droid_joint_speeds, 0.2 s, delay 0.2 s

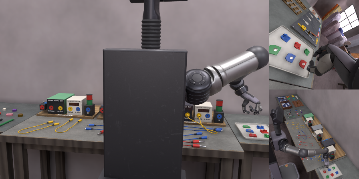R joints 134 56 22 87 84 84 -54, 462 -458 103, 0 0 -100, -28 -96 0, 8, tips 15 25 90, 15 54 92, 5 36 62, -8 33 55. Torso joints 707. Base. Camera -897 -89 469, 97 14 -19, 15 -99 1

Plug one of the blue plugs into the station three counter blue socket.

[-0.09, -0.14, 0.10, 0.07, 0.20, 0.14, 0.33, 0.90, 0.000, 0.000, 0.000, 0.000, 0.000, 0.000, 0.000, 0.000, 0.000, 0.000, 0.000, 0.000, 0.000, 0.000, 0.000, 0.00]
